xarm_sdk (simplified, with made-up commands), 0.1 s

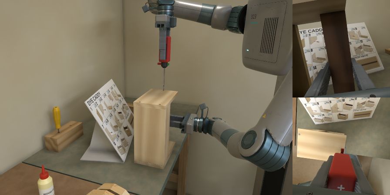R 461 -165 425, 0 1 -100, -53 -85 0, 42. L 479 -163 135, 85 -53 0, -53 -85 0, 50. Base. Camera 733 763 538, -19 -93 -30, -98 20 0
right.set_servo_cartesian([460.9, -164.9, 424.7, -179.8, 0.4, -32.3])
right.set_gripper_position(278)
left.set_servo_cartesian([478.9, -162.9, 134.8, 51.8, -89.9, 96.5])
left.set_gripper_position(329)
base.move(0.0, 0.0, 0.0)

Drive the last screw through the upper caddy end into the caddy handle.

right.set_servo_cartesian([461.2, -166.0, 408.2, -179.9, 0.8, -32.5])
right.set_gripper_position(209)
left.set_servo_cartesian([478.9, -163.1, 134.6, 77.9, -89.6, 70.4])
left.set_gripper_position(262)
